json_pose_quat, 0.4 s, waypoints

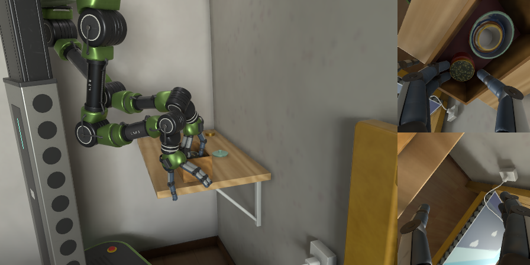R 202 -484 21, 22 -46 -86, 36 -79 50, 126, tips 0 -75 146, 12 74 147, -12 74 147. L 322 -370 80, 0 0 -100, 98 19 0, 49, tips 0 34 145, 12 -33 146, -12 -32 147. Base. Camera -424 -1310 515, 61 74 -27, 76 -64 -5
{"right": {"position": [0.202, -0.484, 0.021], "rotation": [0.254, 0.943, 0.207, 0.058], "gripper": 0.126, "thumb": [0.000, -0.075, 0.146], "index": [0.012, 0.074, 0.147], "middle": [-0.012, 0.074, 0.147]}, "left": {"position": [0.322, -0.370, 0.080], "rotation": [0.001, 0.637, 0.771, -0.002], "gripper": 0.049, "thumb": [0.000, 0.034, 0.145], "index": [0.012, -0.033, 0.146], "middle": [-0.012, -0.032, 0.147]}, "base": [0.000, 0.000, 0.000]}

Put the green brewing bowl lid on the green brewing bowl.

{"right": {"rotation": [0.255, 0.943, 0.207, 0.058]}, "left": {"position": [0.342, -0.362, 0.127], "rotation": [-0.001, 0.644, 0.765, 0.000], "thumb": [0.000, 0.032, 0.145], "index": [0.012, -0.032, 0.146], "middle": [-0.012, -0.032, 0.146]}}
